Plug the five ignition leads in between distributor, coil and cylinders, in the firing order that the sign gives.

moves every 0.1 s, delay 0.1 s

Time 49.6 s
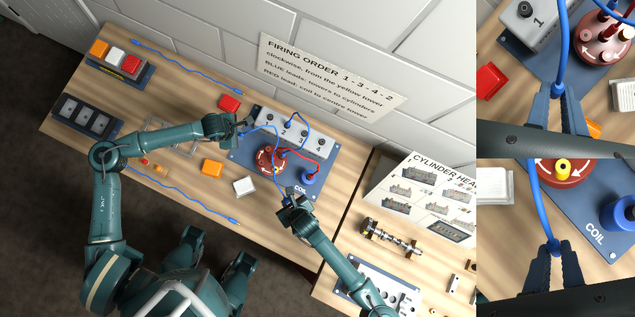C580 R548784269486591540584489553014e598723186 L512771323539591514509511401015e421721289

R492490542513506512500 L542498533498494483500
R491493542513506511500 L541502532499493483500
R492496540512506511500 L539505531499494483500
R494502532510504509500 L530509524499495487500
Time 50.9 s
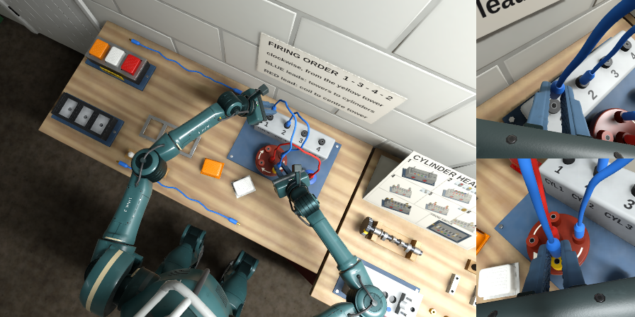C580 R543782295472571564591499540014e594732194 L537774344568572517524501403015e442732286

hold
hold
hold
R498503498502500501500 L498503497
R497505496504500501500 L497506495500500499500
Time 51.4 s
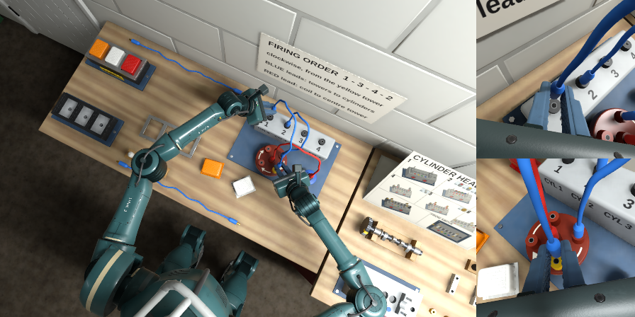C580 R543782295472571565591499540014e594733194 L537774343568572517524501403015e441732286

R497508496505500501500e502505494 L496509494
R497509497504499502500 L496510495
R498509498 L498510497
R499509498501500500500 L500510499
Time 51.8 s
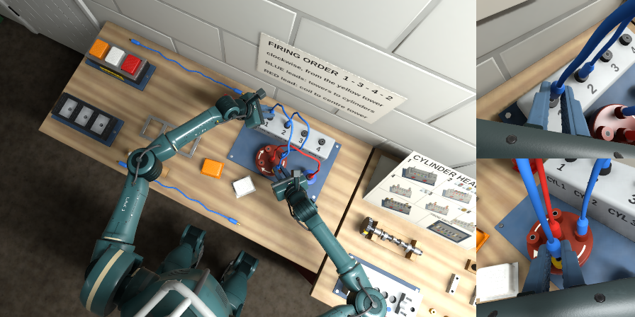C580 R542786294470566569591499541014e595735192 L536778341568571517524501403015e437735287

R499510499 L500510500
R499510500 L500510500
R500511501 L500511500
R500511500 L500512500500500500500
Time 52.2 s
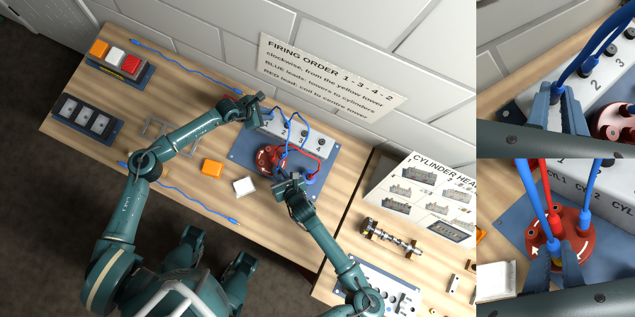C580 R542790294471566569591498541014e594738192 L536781341569571518524501403015e438737286

R500510500 L500511500
hold
hold
R500509500499500501500 L500510500
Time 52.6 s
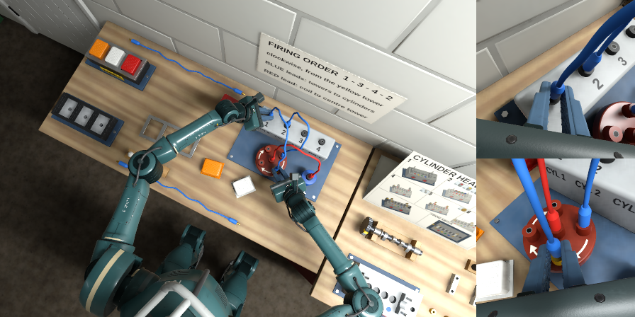C580 R542791294471565570591498541015e594739191 L536783341569570518524501403015e438738286

R500512500500500501500 L500512500499500501500
R500514500500500501500 L500515500
R500516500 L500517500
hold
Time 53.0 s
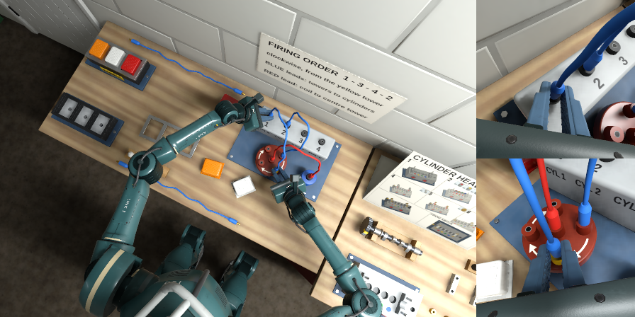C580 R542793294469563572591498541015e594740190 L536784341570569518524501403015e438739286

L500513500499500502500
hold
L500512500
R501507500 L500508500
R501503499 L500504500
R501500499 L500501500
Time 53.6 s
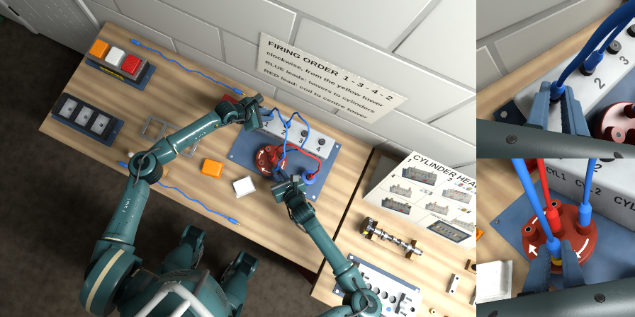C580 R542793294469563571591498541014e594740191 L536784341570569518524501403015e438739286

R500498499 L500499500
R500497500
hold
hold
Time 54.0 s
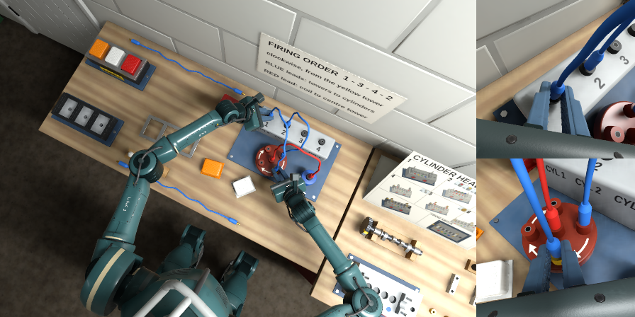C580 R542793294470564570591499541014e594740191 L536784341569570517524500403015e438738286

hold
L500498499
hold
hold
R501497499501500500511 L499498499500500500510
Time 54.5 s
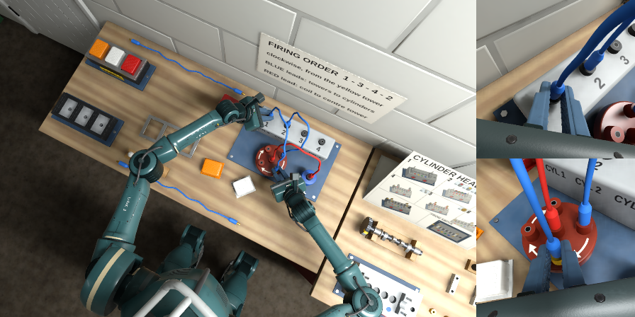C580 R542793294470565570591499541014e594740191 L536784341569570518524500403015e438738286

hold
hold
R500503499
R501501498 L498500500
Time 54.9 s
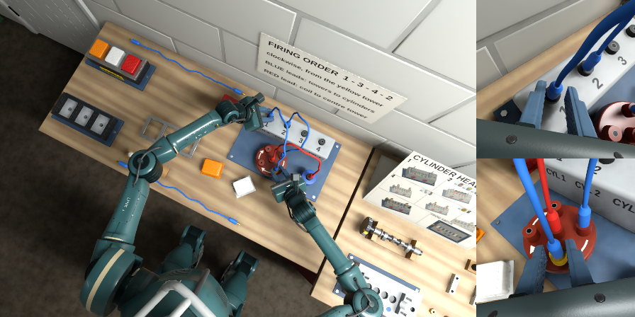C580 R542791293470564571591498541025e594739191 L536783341569570518524500403025e438738286

R504492489 L490490498
R507483480499500499500e510485482 L479481495500501501500
R502483477497498497500 L465479489502505506500
R496489478493496494500 L454483484504508511500
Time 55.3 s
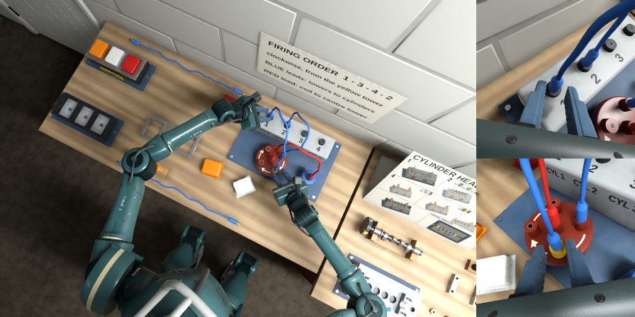C580 R544787288470565570591498541025e597735185 L529778339568571517523501403025e427734288

R489495480490495491500 L449489482505510514500
R486498482489495489500 L447494481505511515500
R483500483488494489500 L446497481505511516500e461481497
R482500483487494489500 L445499481505511516510
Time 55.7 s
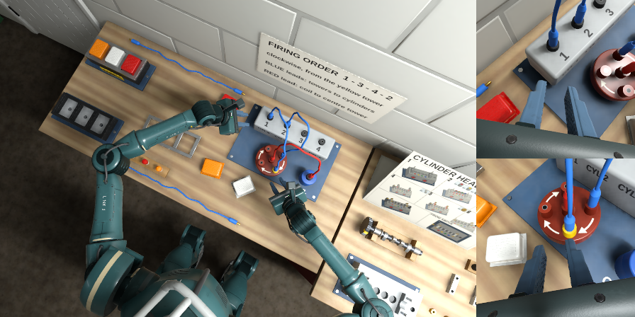C580 R539785280475578558587492548025e597729189 L507774332554583514508512401025e408726288

R482501483487493489500 L446500481504511515500
R483502484488493488500 L445500481504511515500
R482502484488494488500 L445501481505511516500
R481502483487494488500 L445501481505511516500
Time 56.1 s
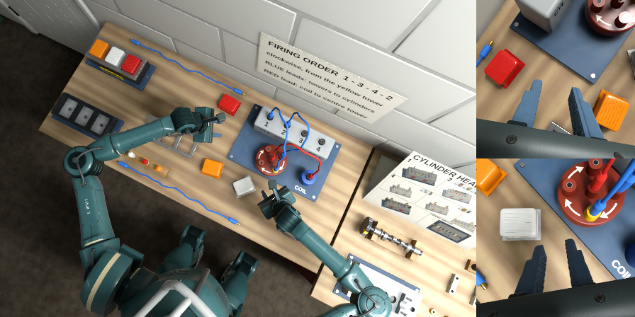C580 R531785272485590540580487558025e592724199 L484773324537592514489519402035e393721284

R482503484487494489500e482486529 L445501482505511516500e482496492
R482503485488494489500 L445501483505511516500e470493484
R482504484488494488500 L444502483505511515500e468492481
R482504484488494488500 L444503483505510515500
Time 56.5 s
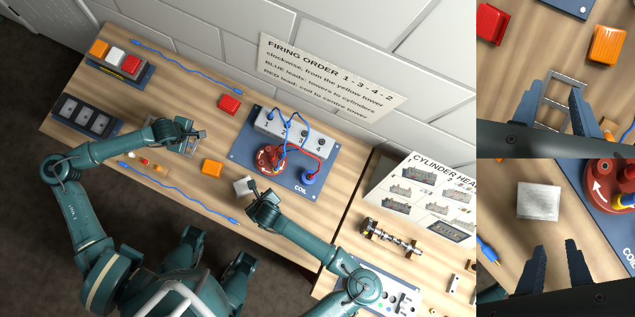C580 R523786265499598522572486568025e584719212 L460773316517597517469522407035e379718277

R482503484488494489500 L445503484505510515500
R482503484488494489500 L446504485505510515500
R482505484487494488500 L446505485504510516500
R482506485487493488500 L445507485504510516500
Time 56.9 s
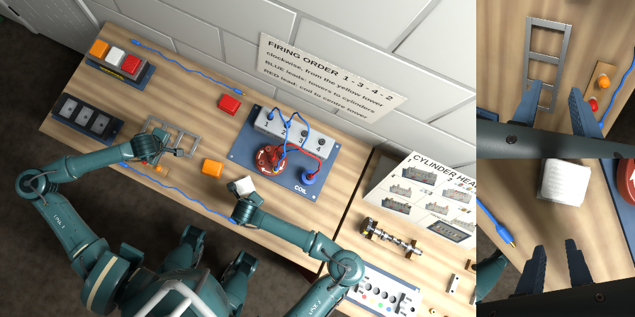C580 R515787258514599505563487576025e571718223 L437775309499597523452520415035e366720266

R482507485488493489500 L445509486505510515500
R482507485488494489500 L447512486505510515500
R483509485487494488500 L449516487505511515500
R484511486487494488500 L451521489505510515500
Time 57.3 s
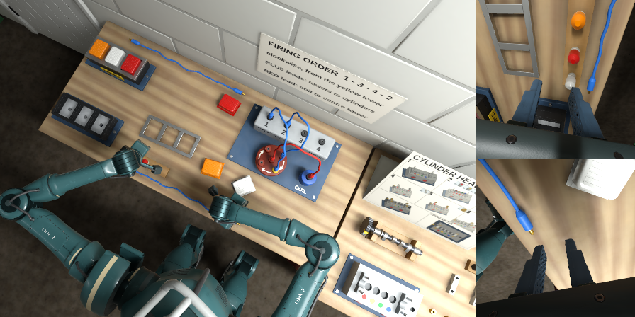C580 R507790252532594489554492584025e556719233 L414779302481593532436513425035e354723251

R486512488488494489500 L458529491505509515500
R490513491490495491500 L467534494505509514500
R495512495493496493500 L480532497503507510500
R498509498495497496500 L491526499502504506500
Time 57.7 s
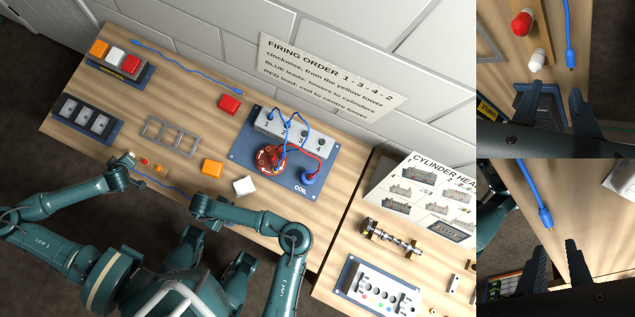C580 R502796247547585477546499589025e543724237 L397792299467585541424502435035e350724243

R499505499498499498500 L497515500501502503500
hold
R501500500500500500500
hold
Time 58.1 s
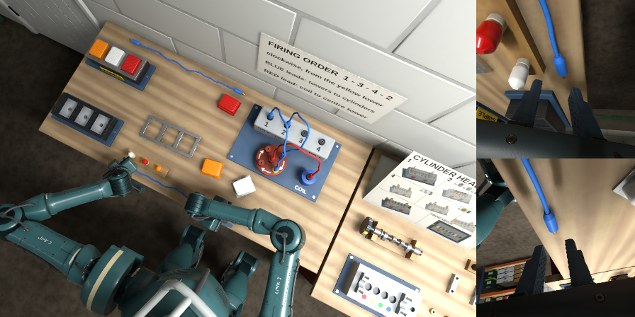C580 R502797246550583475544500590025e541725237 L396797298465583543422500437035e351724244

hold
hold
hold
R501504500499500497500 L499504501503498503495
R501509499497500493500 L497509501506497506500
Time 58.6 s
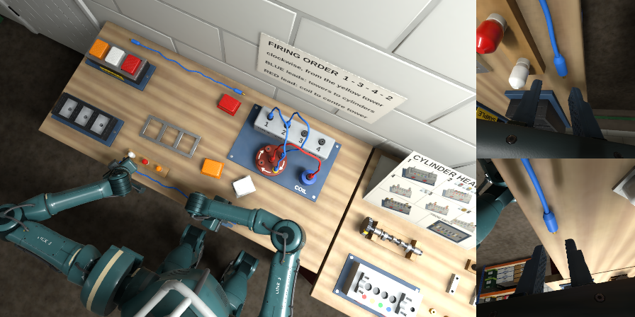C580 R502797246551583475544500590025e540726238 L395797299465583544422500437035e352724245

R501513499495500490500 L495513501508495507500
R502514499495500490500 L494513501508495507500
R502514499496500492500 L496514501507496506500
R501515499498500495500 L498515500504497504500
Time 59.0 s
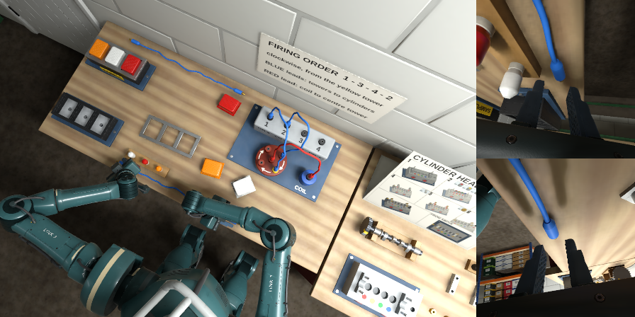C580 R503803246561573470544500590025e532731238 L394803299454573550427500432030e356727253

R500515500499499498500 L499515500502499502500e508502513
R501512500 L499513500
R500507500 L500507500
hold
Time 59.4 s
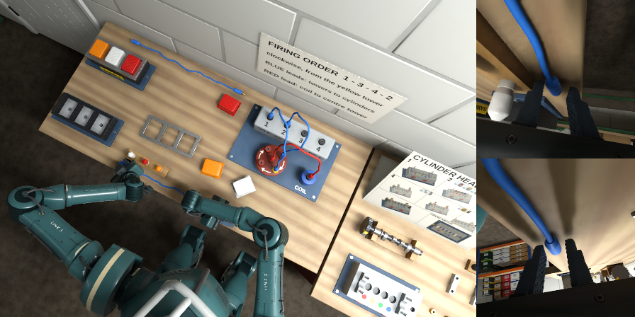C580 R503808246564571469544500590026e530734238 L393808299451570551428500431030e359728257

hold
R500501501501500500475 L500500500500500500470
hold
R500501501
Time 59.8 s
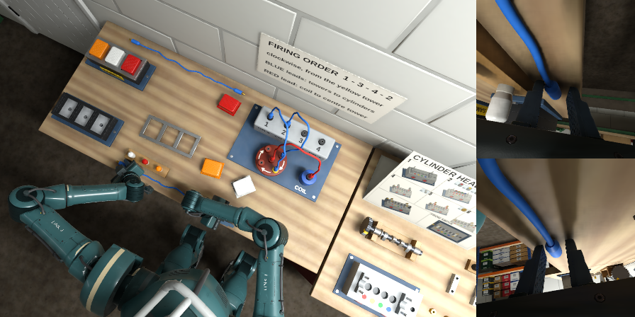C580 R503808245564570469543500590018e530734238 L393808299451571551428500431025e359728257

hold
L500500501
hold
hold
hold
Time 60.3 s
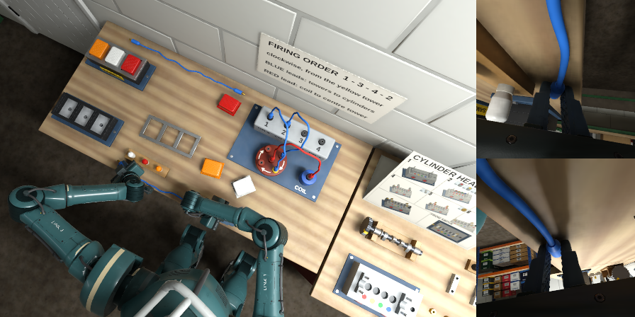C580 R503808245564570469544500590014e530734238 L393808299451571551428500431015e359728257

hold
hold
L500501501
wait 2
R501499501501501501500 L500498500500500499500
R501488502503502503500 L501486500499499497500
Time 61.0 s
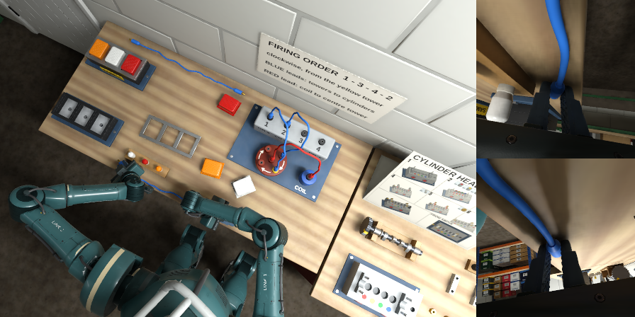C580 R503808246563571469544500590014e530734238 L393808299451571551428500431015e359727257

R502474502506503506500 L503472500498497495500
R505461502509504509500e529465499 L507460500498496492500
R508454504511505510500e533451495 L512455500497495490500e491495486
R512451506511506510500e536450489 L516455501497494489500
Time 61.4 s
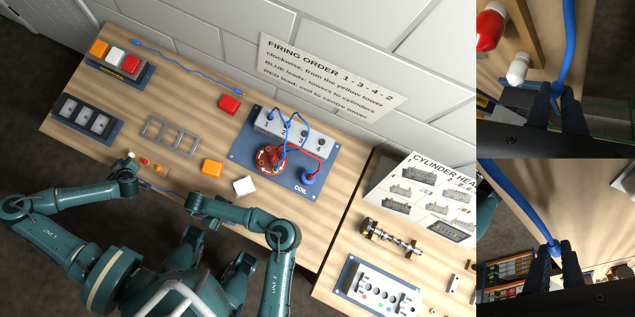C580 R505793247553581476549494587014e542719237 L396793299457578546432506427015e353724249

R516451507510506510500e538458484 L520459502496494487500
R519453508509505510500 L524464501496493487500
R521454510509504509500 L527468502496493487500
R525455512509504508500 L531471502496493487500
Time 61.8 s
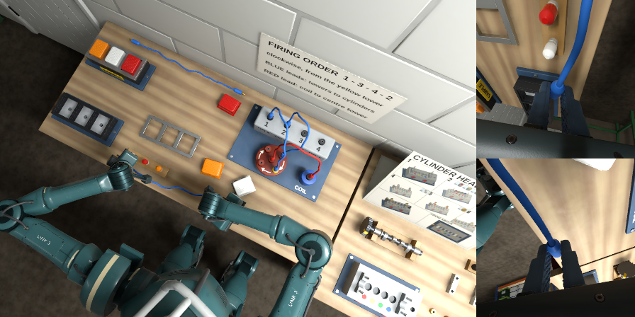C580 R513773251538591485557489582014e558704229 L406776300469587538442514420015e354722250

R527457514509504508500 L533474502496493486500
R528459515508504507500 L535477502496493486500
R529460516507504507500 L537479502496493486500
R531461517507503506500 L540481502496493486500
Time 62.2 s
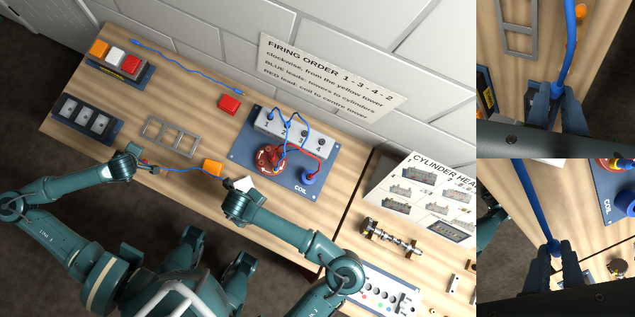C580 R525754257526596495563487577014e572696217 L421766301484594530454520413015e359720258

R532463519507503506500 L543483502495493486500
R533464521507503506500 L546485502496492486500e521489522
R535466523507503506500 L548487502496492486500e521490521
R536468525507503505500 L550489501496493485500e524491520
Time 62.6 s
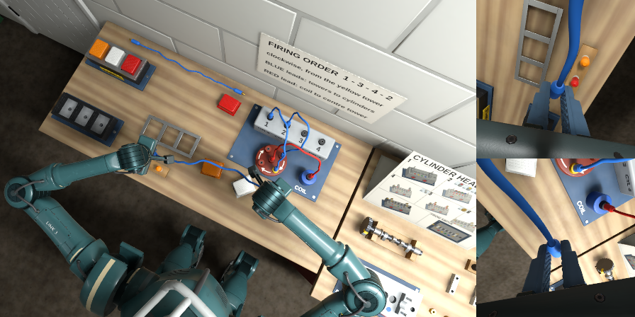C580 R539739266517598504568486572014e580693208 L441759302501597523469523408015e368715268

R536471527506503505500 L553491501495493485500
R535475530506503505500 L555493501496492485500
R535479532507503505500 L557496500496492485500
R533485533507503505500 L558499500496492485500
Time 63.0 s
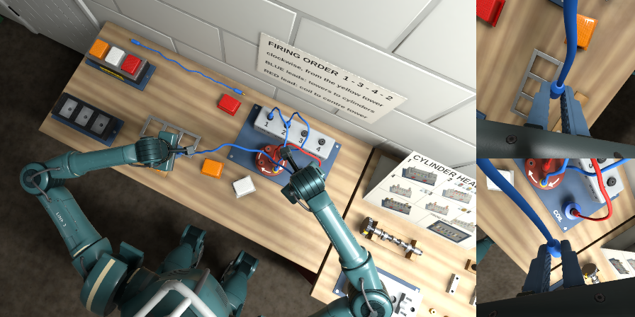C580 R555727279509599512572485568014e581693206 L465756302520596518485522404015e380713277

R530491533506503505500 L557501500496493485500
R526498535506503506500 L557504500496493485500e528501514
R524504537507503506500 L556506499496492485500e529504513
R520512539509503506500 L556508499496492485500e529509512
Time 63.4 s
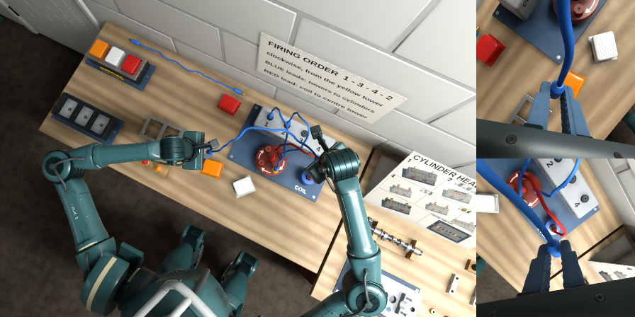C580 R567726293501598520576486563014e578695211 L489758302539591516500517401015e393714284

R517519540509504507500 L555512499496492485500e528512510
R512529540510504508500 L552516499496493485500
R507536539511504509500 L547518499497493486500
R502541536512505510500 L541519499497493487500
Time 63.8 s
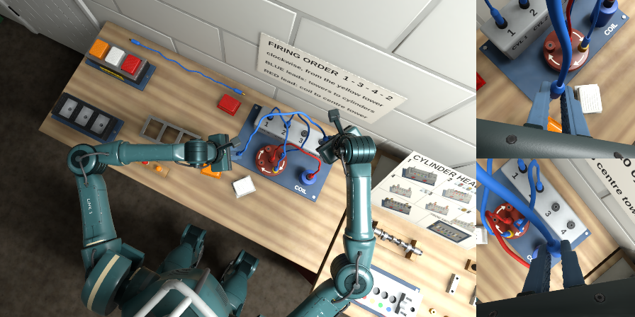C580 R572737310491594534582488557014e574705218 L512764302556582516514509401015e406721288

R499545532512506511500 L534521499498494489500
R496547529512506511500 L527522500498495491500
R494548526512505512500 L522523500498496493500
R493547522512505512500 L517522500499498495500
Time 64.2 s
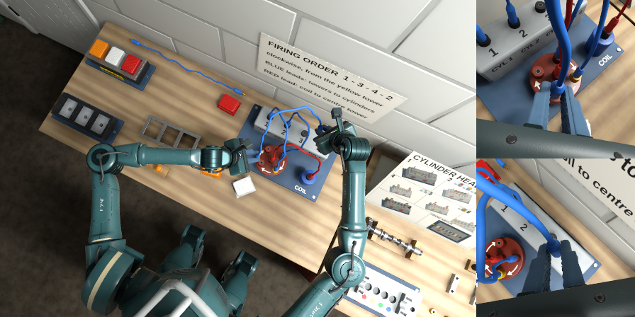C580 R572757322480584550587493548014e575719220 L525773301565574517523503403015e413729289

R493546519512505511500 L513522500500499496500
R494537514510505509500 L508518501500499497500
R495527509508504507500 L505514501
R497514504
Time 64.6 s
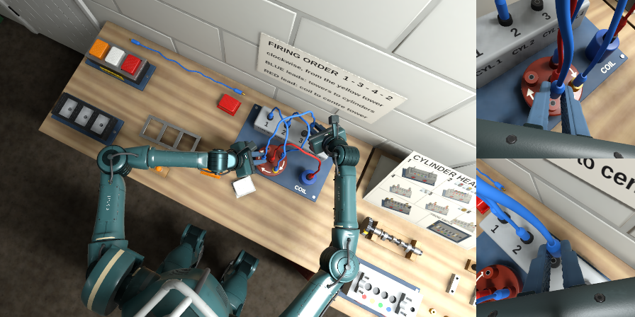C580 R569773329473573563591498541014e576732219 L529781301568571518524502403015e416734288

L500502500
hold
R499500500
hold
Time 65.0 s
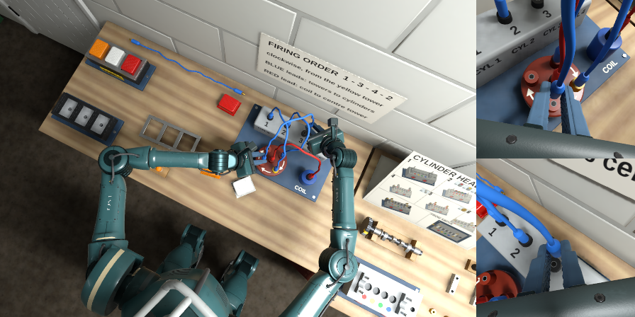C580 R569775329473572564591499541014e576733219 L529782301568571518524502403015e416735288

hold
R498503497501500500500 L499502498
R495506494501500501500 L498505496
R495509492501500501500 L498509496500500499500
R496509493501500501500 L498510497
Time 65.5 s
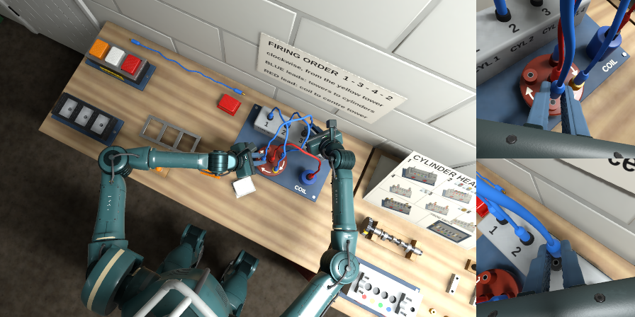C580 R568776327472571565591499540014e579735216 L529783300568571518524502403015e416736288

R497509496 L498511498
R499510499 L499510499
R500510500 L500510500
R500510500 L501510500
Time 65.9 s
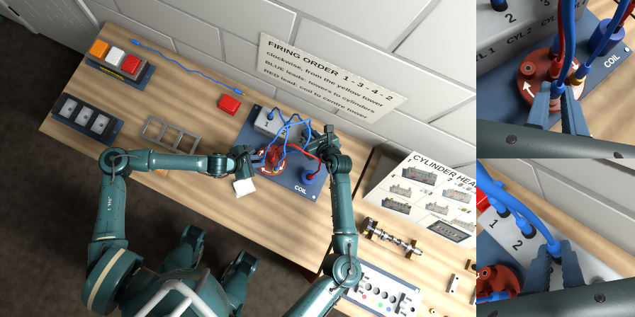C580 R567781326472570565591499540014e579737215 L528788300569570518524501403015e415739288

R500511500 L500511500
R500511500 L500512500
R499510500 L500510500
hold
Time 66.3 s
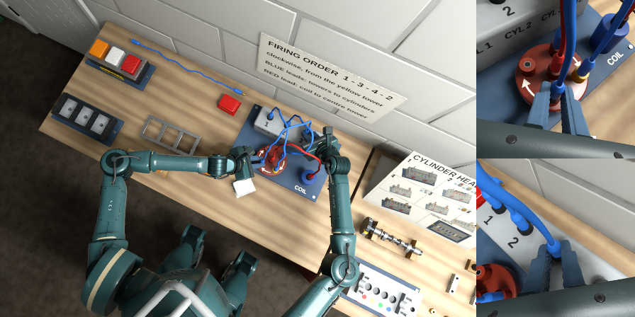C580 R567784326472570566592498540014e579739215 L528791300569570518524502403015e416741287

hold
hold
hold
hold
R500509501 L499509500500499498500
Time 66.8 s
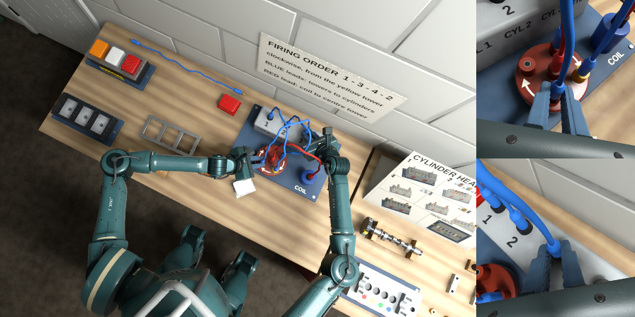C580 R567784326472570566592498540014e579739215 L528791300570569518524502403015e415741287

R500512501 L499512500500499495500
R500515501 L499514500
R500517501 L500516500
hold
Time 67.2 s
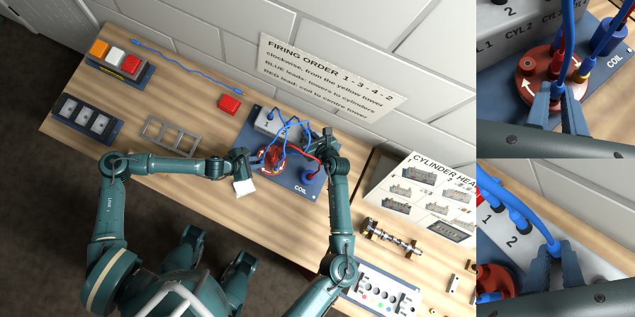C580 R567785326472569567592498540015e578740215 L528792299574565520525501403015e413744286

hold
L500512500499500502500
L500511500
R500508500 L500507500
R500503500 L500503500
R500500500 L500500500
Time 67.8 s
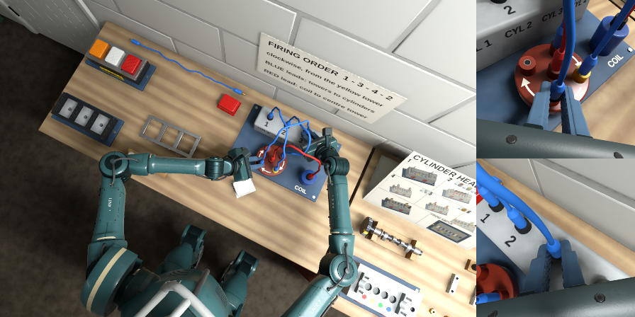C580 R567785326472569566592499540014e579740215 L528792299574565520525501403015e413744286

R500498500 L500498500
L500497500
hold
hold
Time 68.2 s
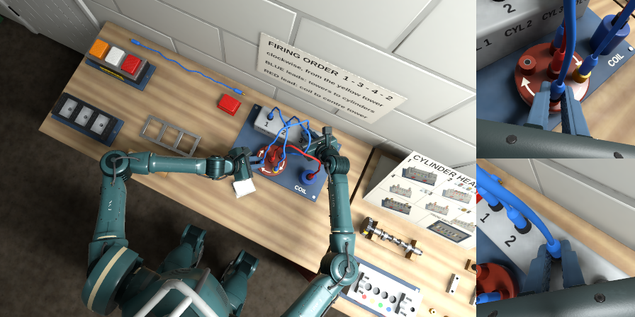C580 R567785326472570565591499541014e579739215 L528792300572566519525501403015e414743286

R500498500500500500511 L500497500500500500510
hold
hold
L499502500
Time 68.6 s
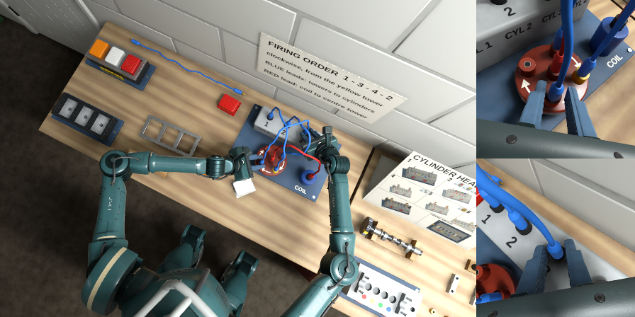C580 R567784326472570565591499541025e578739215 L528791300572566519525501403025e414743286

R502496494 L494497499e494494501
R505486485 L483487496
R514478480497497497500 L473481501
R526477482493493492500 L465484513499498501500
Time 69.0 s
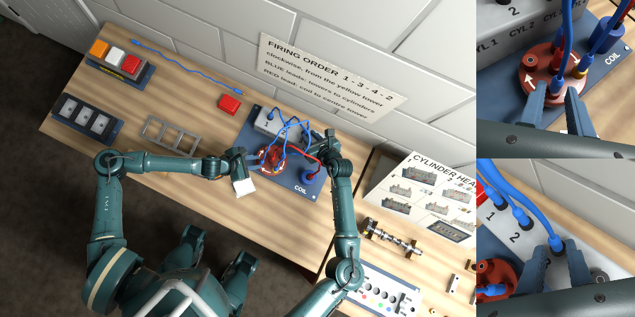C580 R570779321472572564591498542025e583736211 L522786299572566519525501403025e407739286

R532479484491491489500 L462489527499496502500
R531483480489490488500 L461495534499496502500
R528487474489490488500 L463498538499497502500e475486494
R523489468489490487500 L464500540499498502500
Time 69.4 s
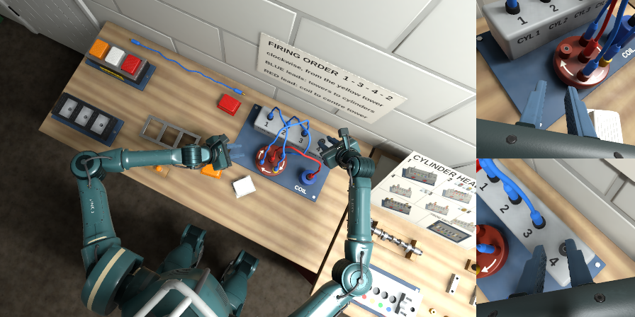C580 R583771312477584549583490555025e584727211 L505783313569569522530500405025e394733284

R518491462489490487500 L465501539500498502520
R513492458489490488500 L466502537500498501500
R510493454489490488500 L468502536500498501500
R507495451489490488500 L469502534499498502500
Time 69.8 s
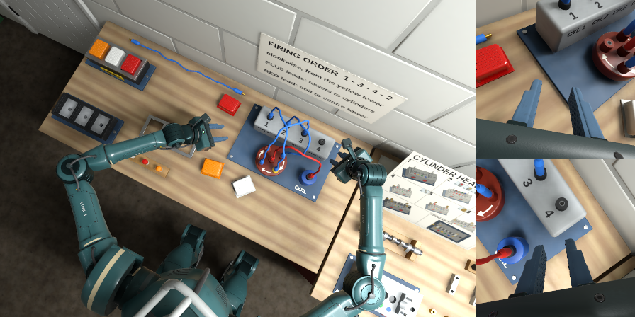C580 R590767294488594532571485569025e591721202 L490784329567570523533500405044e387732281

R505495448489490488500 L470502533499497502500
R502496446489491488500 L471502531
R500497445489491488500 L472503530500498501500
R499498445489490488500 L474503529500498501500
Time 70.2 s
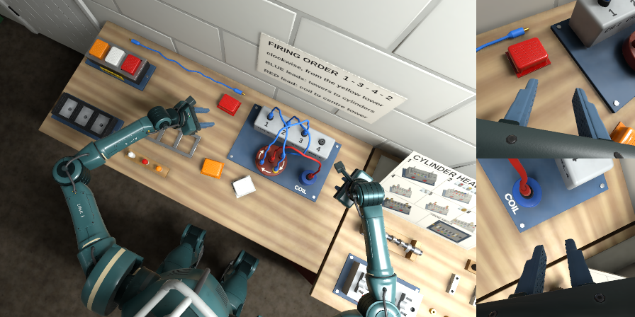C580 R592765271503599516558485580025e597717188 L477785342565572524536499407045e385734279

R498500444489490488500e508491469 L475503527500498501500
R497500444489490488500 L476503525500498501500
R496501445489490488500 L477504523500498502500
R496502446489490488500 L479504522500498502500
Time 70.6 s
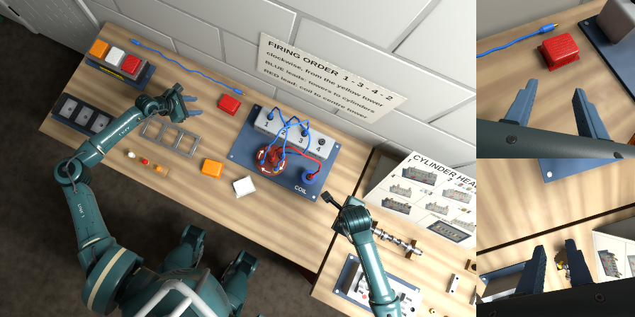C580 R591764248520598503542489590025e601715174 L467786353563573526538500408045e386735280

R496504448489490489500 L481506520500498501500
R495505450489490489500 L482506519
R495507459490492490500 L485508515500499501500
R497509472492494492500 L490509510500499501500
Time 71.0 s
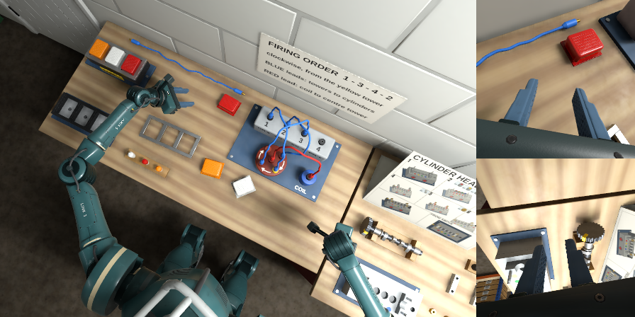C580 R589766227536593493528497596025e602716163 L459789361562574527540500408045e388737281

R498508484495496495500 L495508505
hold
hold
R500500500
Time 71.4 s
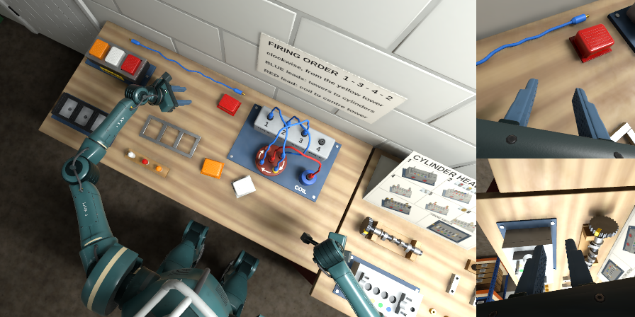C580 R589768223541591490524500597025e602717162 L458791362561574527540500408045e389738281

hold
B502501495
B506503481
B512505463
B516507449
